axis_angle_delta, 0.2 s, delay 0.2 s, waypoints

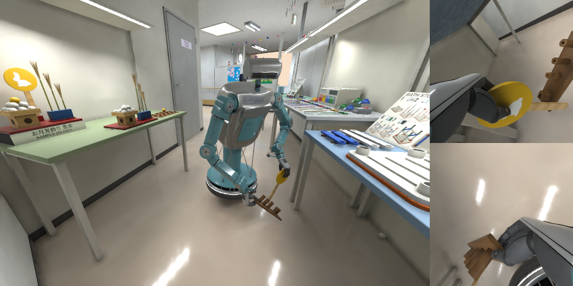R 389 -126 274, 19 87 -45, -8 -44 -89, 7, tips 16 37 124, 20 59 124, 4 59 125. L 383 191 346, 4 -5 -100, -98 18 -5, 3, tips 16 -37 124, 21 -55 125, 5 -55 126. Base. Camera 911 -845 1036, -75 55 -37, 59 81 -1

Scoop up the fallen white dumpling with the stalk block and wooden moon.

right position: 2.3 -1.7 0.0; rotation: 0.16 -0.08 -0.98 5.6; gripper: 0.0; thumb: 0.1 3.0 -1.6; index: 0.0 -1.5 -0.6; middle: 0.1 -1.1 -0.5
left position: 0.0 0.0 0.0; rotation: -0.92 0.20 0.34 0.9; gripper: 0.0; thumb: 0.3 -2.3 -0.9; index: -0.1 1.6 -0.7; middle: 0.0 0.7 -0.3
base: 0.0 0.0 0.0
